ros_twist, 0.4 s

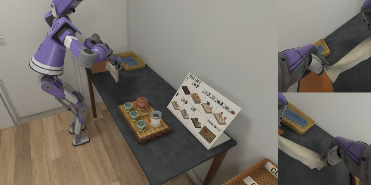R 393 -257 912, 0 0 -100, 100 -1 0, 0, tips 11 50 118, 20 38 121, 3 57 124, -13 47 121. L 393 -61 911, 0 0 -100, -100 0 0, 0, tips 15 -37 123, 22 -48 125, 4 -45 124, -12 -47 122. Base. Camera -65 -1518 1636, 38 72 -59, 89 -45 3

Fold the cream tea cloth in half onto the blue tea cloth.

right_twist: {linear: {x: 0.000, y: -0.003, z: -0.074}, angular: {x: 0.00, y: 0.00, z: 0.00}}
right_gripper: {position: 0.000}
right_thumb: {thumb_x: 0.000, thumb_y: 0.000, thumb_z: 0.000}
right_index: {index_x: 0.000, index_y: 0.000, index_z: 0.000}
right_middle: {middle_x: 0.000, middle_y: 0.000, middle_z: 0.000}
right_ring: {ring_x: 0.000, ring_y: 0.000, ring_z: 0.000}
left_twist: {linear: {x: 0.001, y: -0.002, z: -0.074}, angular: {x: 0.00, y: 0.00, z: 0.00}}
left_gripper: {position: 0.000}
left_thumb: {thumb_x: 0.000, thumb_y: 0.000, thumb_z: 0.000}
left_index: {index_x: 0.000, index_y: 0.000, index_z: 0.000}
left_middle: {middle_x: 0.000, middle_y: 0.000, middle_z: 0.000}
left_ring: {ring_x: 0.000, ring_y: 0.000, ring_z: 0.000}
cmd_vel: {linear: {x: 0.000, y: 0.000}, angular: {z: 0.000}}
